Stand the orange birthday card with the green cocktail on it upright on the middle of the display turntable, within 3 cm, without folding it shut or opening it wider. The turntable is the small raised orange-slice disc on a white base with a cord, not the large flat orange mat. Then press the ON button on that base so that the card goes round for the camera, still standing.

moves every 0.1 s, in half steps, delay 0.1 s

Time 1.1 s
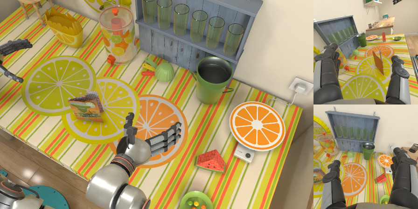C559 R495679339545528585589484458126t500425645i523574647m500574647r477574647e469740261 L369710424599510494491532406126t500576645i523426647m500426647r477426647e259769424

hold
B500497502
B500488507
B500475514
B499463520
B498453525
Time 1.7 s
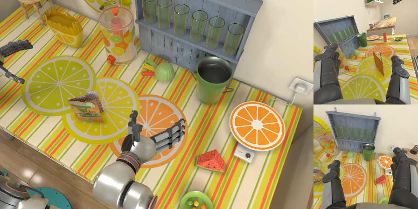C559 R501678341542528586591483461126t500425645i523574647m500574647r477574647e479740262 L372710421600510498495532405126t500576645i523426647m500426647r477426647e263769417

B498445530
B497440533
B494438535
B492438535
B492440534
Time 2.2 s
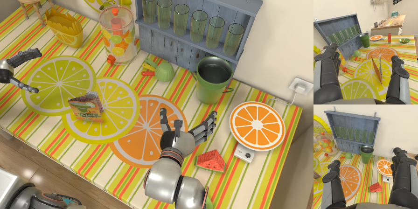C559 R524679346531528591595484473126t500425645i523574647m500574647r477574647e511740264 L386710409599510510507532406126t500576645i523426647m500426647r477426647e277769391

B491445531
B490452527
B491461522
B493472516
B496484510
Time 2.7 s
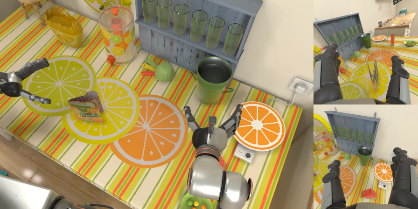C559 R540679348522528593597484482126t500425645i523574647m500574647r477574647e534740267 L396710398598510520516533407126t500576645i523426647m500426647r477426647e289769371

hold
hold
hold
hold
hold
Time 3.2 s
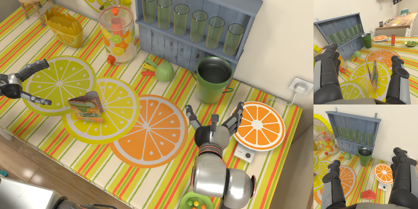C559 R540679350521528594597484483126t500425645i523574647m500574647r477574647e535740267 L396710398597510520516532407126t500576645i523426647m500426647r477426647e290769370

hold
hold
R483510509499492499500t500501500i500499500m500499500r500499500
R466524518496484499500t500506500i500494500m500494500r500494500
R452536526493478499500t500512500i500488500m500488500r500488500
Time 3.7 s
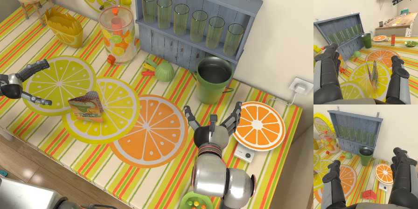C559 R537680351518529594598483487126t500425645i523573647m500573647r477573647e535741267 L396710398597510520516532407126t500576645i523426647m500426647r477426647e290769369

R440542534493472499500t500511500i500489500m500489500r500489500
R430548538493466499500t500509499i500489499m500489499r500489499
R426552540491464497500t500507499i500489499m500489499r500489499
R424554541491464497500t500506500i500489500m500489500r500489500
R423554542490462499500t500506500i500488500m500488500r500488500
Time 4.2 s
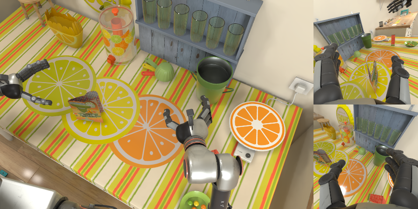C559 R517695361489537592596481520096t500440645i523554646m500554646r477554646e533747271 L396710398597510520516532407126t500576645i523426647m500426647r477426647e290769369

R423552542490462499500t500507500i500487500m500487500r500487500
R424552544491462497500t500508500i500488500m500488500r500488500e495512528
R424554544491462497500t500509500i500488500m500488500r500488500e494514535
R422554544492462500500t500510500i500488500m500488500r500488500
R422554544490464499500t500510500i500488500m500488500r500488500
